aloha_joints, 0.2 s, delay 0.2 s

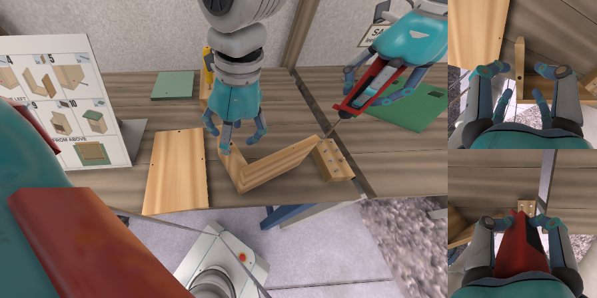R joints 70 16 -65 65 -110 87 -24, 510 -37 1038, 1 2 -100, -11 -99 -3, 34, tips 0 -24 122, 22 0 122, 0 23 122, -26 0 122. L joints 73 42 -97 122 66 -69 -63, 306 140 990, 0 0 -100, 96 29 0, 56, tips 0 35 123, 35 0 123, 0 -35 123, -35 0 123. Torso joints 640. Base. Head 35 55. Camera 135 41 1224, 47 33 -82, 57 -82 0
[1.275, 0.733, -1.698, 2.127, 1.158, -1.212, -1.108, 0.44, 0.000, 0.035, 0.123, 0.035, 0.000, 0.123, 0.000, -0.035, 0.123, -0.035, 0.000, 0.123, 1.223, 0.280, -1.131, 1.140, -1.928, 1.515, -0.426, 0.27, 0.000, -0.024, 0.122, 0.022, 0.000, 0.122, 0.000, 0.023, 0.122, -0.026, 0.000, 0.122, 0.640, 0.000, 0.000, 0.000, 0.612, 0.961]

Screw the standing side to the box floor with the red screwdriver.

[1.275, 0.733, -1.698, 2.128, 1.157, -1.212, -1.107, 0.44, 0.000, 0.035, 0.123, 0.034, 0.000, 0.123, 0.000, -0.035, 0.123, -0.035, 0.000, 0.123, 1.218, 0.278, -1.135, 1.133, -1.931, 1.507, -0.430, 0.15, -0.001, 0.015, 0.092, -0.023, 0.000, 0.071, -0.002, -0.024, 0.070, 0.025, 0.000, 0.071, 0.640, 0.000, 0.000, 0.000, 0.612, 0.961]
